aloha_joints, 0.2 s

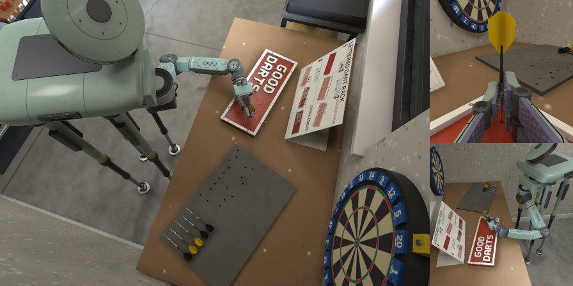R joints -94 60 91 124 44 60 67, 598 -57 76, 12 -99 -12, -99 -13 2, 5. Torso joints 607. Base. Camera 406 -584 1096, 2 37 -93, 99 -11 -3
[-1.643, 1.043, 1.589, 2.161, 0.761, 1.052, 1.169, 0.04, 0.607, 0.000, 0.000, 0.000]

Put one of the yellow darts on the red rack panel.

[-1.646, 1.041, 1.594, 2.157, 0.767, 1.054, 1.174, 0.00, 0.607, 0.000, 0.000, 0.000]
